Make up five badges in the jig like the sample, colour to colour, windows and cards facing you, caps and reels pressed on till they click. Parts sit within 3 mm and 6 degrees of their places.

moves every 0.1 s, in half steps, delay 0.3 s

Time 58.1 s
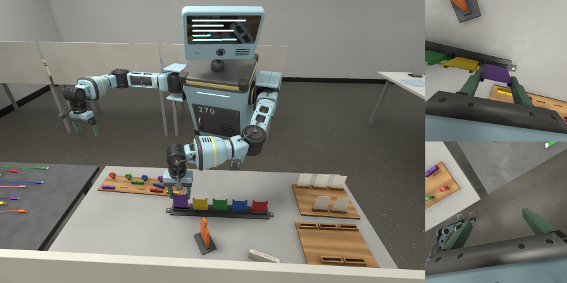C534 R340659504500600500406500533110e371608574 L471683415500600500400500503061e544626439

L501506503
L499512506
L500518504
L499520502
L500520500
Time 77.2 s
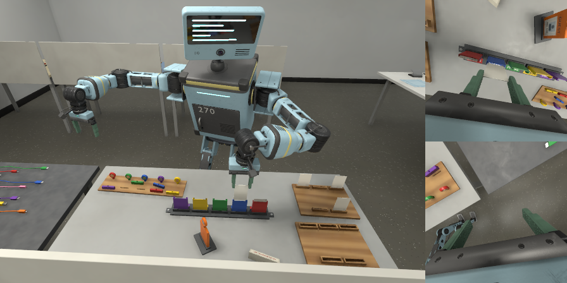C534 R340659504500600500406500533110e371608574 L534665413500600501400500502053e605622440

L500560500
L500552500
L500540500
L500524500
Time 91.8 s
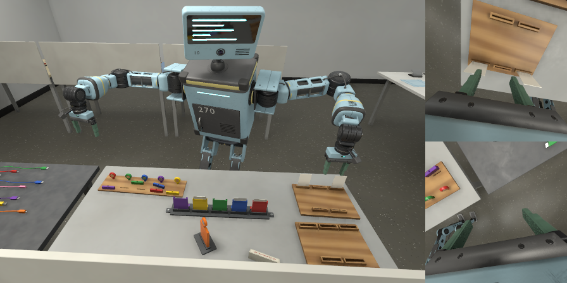C534 R340659504500600500406500533110e371608574 L645674446500600500400500506062e654594517

L523514504
L511512501
L503508502
hold
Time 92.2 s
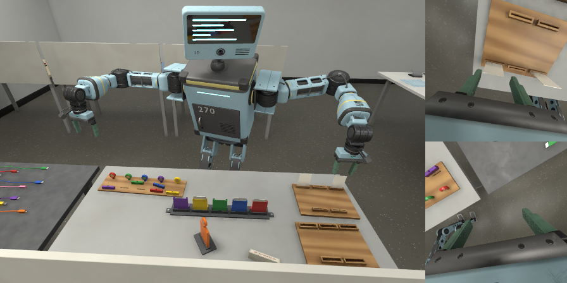C534 R340659504500600500406500533110e371607574 L656676448500600500400500507062e654593520

hold
L499502502496500500500
L500506504494500499500
L501512507494500499500
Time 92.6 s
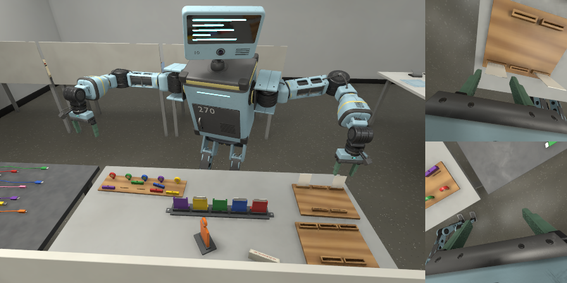C534 R340659504500600500406500533110e371607574 L657678448500600500400500507062e654594519

L500518504496500500500
L499522502
L500522500
L500514500
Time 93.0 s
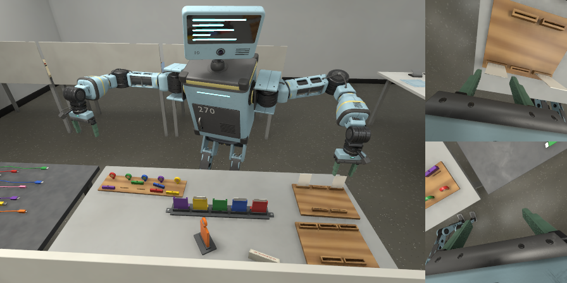C534 R340659504500600500406500533110e371607574 L657680450501600496400501507062e654593521

hold
hold
hold
L500500500500500500488
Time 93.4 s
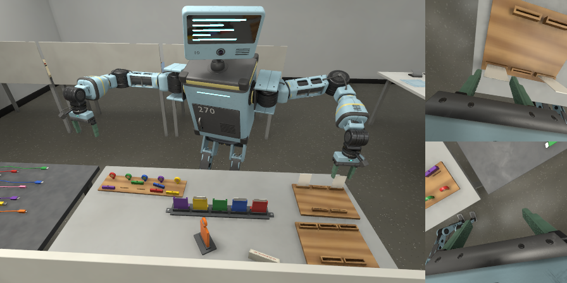C534 R340659504500600500406500533110e371607574 L657683449501600496400501507062e654594520

hold
hold
hold
L500490500
L500470500500500500496
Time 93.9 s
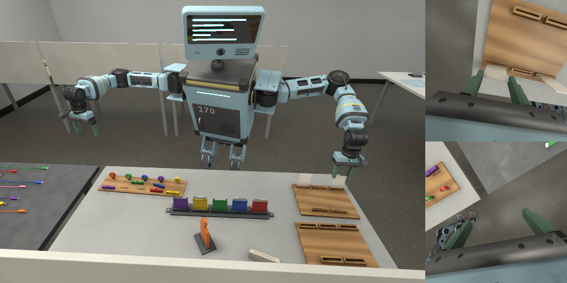C534 R340659504500600500406500533110e371607574 L656683450501600496400501507053e654594520

L484456496e498496515
L457450490
L430458482
L407472478
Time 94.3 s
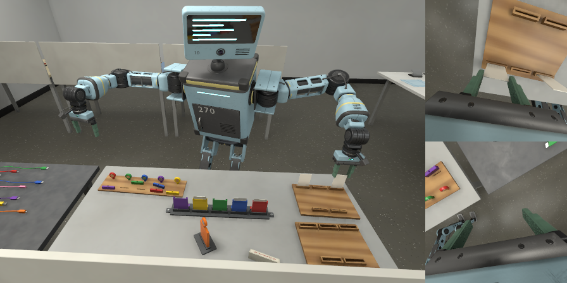C534 R340659504500600500406500533110e371607574 L657680449501600496400501507053e654593522

L394482473502500501500
L389486473e503518449
L393490475502500501500e502526442
L393488475
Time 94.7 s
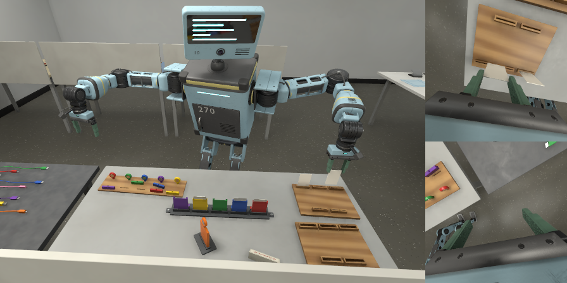C534 R340659504500600500406500533110e371607574 L643672446501600496400501506053e654592520

L392488472
L392488472502498501500
L392488472
L394488473
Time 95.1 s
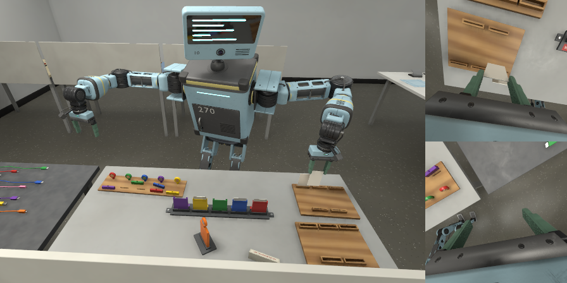C534 R340659504500600500406500533110e371608574 L619669440501600497400501506053e654597508

L391490474
L391488474
L392488472503500499500
L394488473e433538399
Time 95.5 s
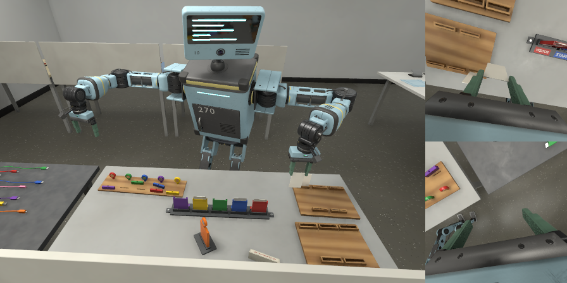C534 R340659504500600500406500533110e371608574 L595666434500600497400501505053e651605488

L392488472500498500500
L392488472
L391488474
L392488472
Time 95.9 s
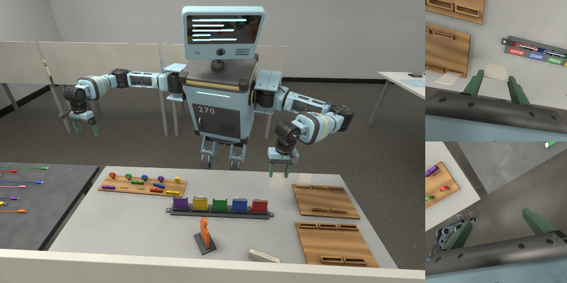C534 R340659504500600500406500533110e371608574 L572664428501600499400501505053e638615466

L394490473502500501500
L395490474e407502446
L403490476
L411490478
